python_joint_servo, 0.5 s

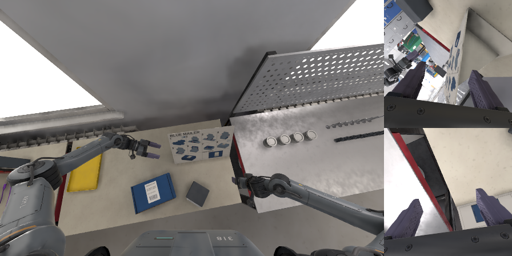R joints 10 71 -70 124 -33 -49 110, 205 -298 180, 14 0 -99, 1 100 0, 94. L joints 46 50 -94 71 -36 49 43, 372 214 192, -15 -87 -47, 86 11 -50, 76. Torso joints 746. Base. Head 0 69. Camera 216 0 1003, 36 0 -93, 0 -100 0
right.servo_j([0.166, 1.237, -1.221, 2.161, -0.571, -0.862, 1.913])
right.gripper.move(0.094)
left.servo_j([0.805, 0.873, -1.647, 1.233, -0.625, 0.850, 0.756])
left.gripper.move(0.076)
torso.move(0.746)
base.move(0.000, 0.000, 0.000)
head.move(0.000, 1.200)

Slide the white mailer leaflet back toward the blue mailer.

right.servo_j([0.166, 1.236, -1.221, 2.161, -0.572, -0.864, 1.914])
left.servo_j([0.821, 1.009, -1.631, 1.370, -0.661, 0.849, 0.744])
left.gripper.move(0.094)
